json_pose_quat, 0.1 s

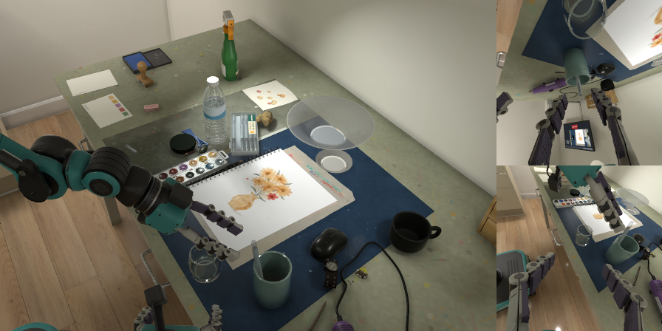R 525 -367 147, 42 64 -64, 83 -55 -1, 92. L 659 -293 172, 63 -47 -62, 60 80 0, 50. Camera 405 -768 868, 38 62 -69, 85 -53 0
{"right": {"position": [0.525, -0.367, 0.147], "rotation": [0.202, -0.799, -0.427, -0.372], "gripper": 0.092}, "left": {"position": [0.659, -0.293, 0.172], "rotation": [0.412, 0.284, 0.855, -0.136], "gripper": 0.050}}

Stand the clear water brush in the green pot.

{"right": {"position": [0.525, -0.366, 0.147]}, "left": {"position": [0.639, -0.278, 0.211]}}
